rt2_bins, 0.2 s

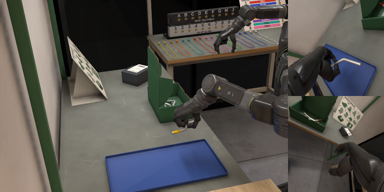R 350 -345 1051, 0 0 -100, 94 35 0, 60, tips 15 9 124, 23 84 125, 7 84 125, -10 40 66, -21 39 60. L 355 365 976, 0 0 -100, -100 -8 0, 0, tips 18 -36 106, 19 -55 108, 7 -45 63, -10 -42 56, -22 -41 51. Base. Camera 38 1392 1646, 38 -81 -44, -92 -40 -6

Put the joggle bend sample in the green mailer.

0 128 128 128 128 128 128 95 128 128 128 128 128 128 128 128 128 128 128 128 128 128 128 145 94 128 128 128 155 255 128 128 128 128 128 128 128 128 128 128 128 128 128 128 128 128 128 128
